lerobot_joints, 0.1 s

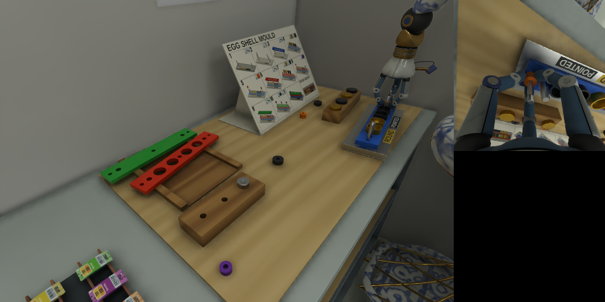R joints 23 25 1 128 2 26 -114, 391 -134 59, 2 1 -100, 1 100 1, 17, tips 0 -15 146, 16 9 146, -14 8 146. Torso joints 550. Base. Camera 203 824 425, 60 -58 -55, -72 -70 -5
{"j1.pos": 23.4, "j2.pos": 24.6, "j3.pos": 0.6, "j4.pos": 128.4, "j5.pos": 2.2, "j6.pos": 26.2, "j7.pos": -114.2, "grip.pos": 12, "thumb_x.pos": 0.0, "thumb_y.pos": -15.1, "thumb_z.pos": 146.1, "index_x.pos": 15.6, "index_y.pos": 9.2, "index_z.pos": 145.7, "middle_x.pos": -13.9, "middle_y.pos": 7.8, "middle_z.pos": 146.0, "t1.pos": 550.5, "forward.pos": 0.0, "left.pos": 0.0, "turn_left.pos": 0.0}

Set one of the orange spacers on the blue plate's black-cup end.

{"j1.pos": 23.4, "j2.pos": 24.5, "j3.pos": 0.6, "j4.pos": 128.4, "j5.pos": 2.2, "j6.pos": 26.2, "j7.pos": -114.3, "grip.pos": 2, "thumb_x.pos": 0.0, "thumb_y.pos": -11.1, "thumb_z.pos": 144.1, "index_x.pos": 10.6, "index_y.pos": 6.2, "index_z.pos": 143.6, "middle_x.pos": -8.9, "middle_y.pos": 4.8, "middle_z.pos": 143.0, "t1.pos": 550.5, "forward.pos": 0.0, "left.pos": 0.1, "turn_left.pos": 0.0}
